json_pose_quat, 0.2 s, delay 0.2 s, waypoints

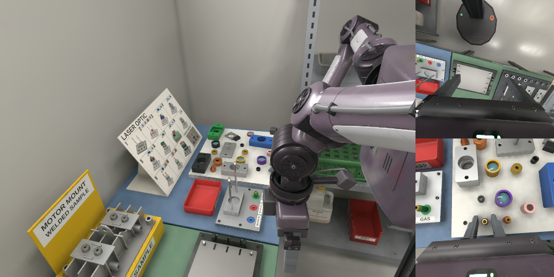R 307 -417 22, 49 -8 -87, -17 -99 0, 28. L 323 130 303, 0 0 -100, 0 100 0, 110. Base. Camera 387 491 782, 15 -82 -56, -99 -12 -9
{"right": {"position": [0.307, -0.417, 0.022], "rotation": [0.020, 0.963, -0.082, 0.257], "gripper": 0.028}, "left": {"position": [0.323, 0.130, 0.303], "rotation": [0.001, 0.000, -1.000, -0.002], "gripper": 0.110}, "base": [0.000, 0.000, 0.000]}

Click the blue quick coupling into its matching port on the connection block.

{"right": {"position": [0.308, -0.416, 0.020], "rotation": [0.021, 0.963, -0.082, 0.257], "gripper": 0.000}, "left": {"rotation": [0.001, 0.000, -1.000, -0.001]}}
